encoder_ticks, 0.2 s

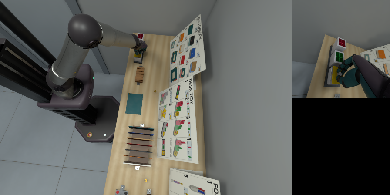R joints -8 41 34 106 -10 11 -21, 427 342 82, -10 -3 -99, 48 88 -8, 6, tips 15 35 124, 24 56 125, 6 56 125, -10 43 56, -22 42 51. Torso joints 670. Base. Camera 481 -316 881, 1 36 -93, 100 1 1
1954,2510,2435,3254,1940,2179,1811,6,15,35,124,24,56,125,6,56,125,-10,43,56,-22,42,51,670,0,0,2048

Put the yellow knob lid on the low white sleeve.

1947,2516,2426,3255,1939,2165,1814,0,16,43,122,23,50,124,6,53,124,-10,43,57,-21,41,52,670,0,0,2048
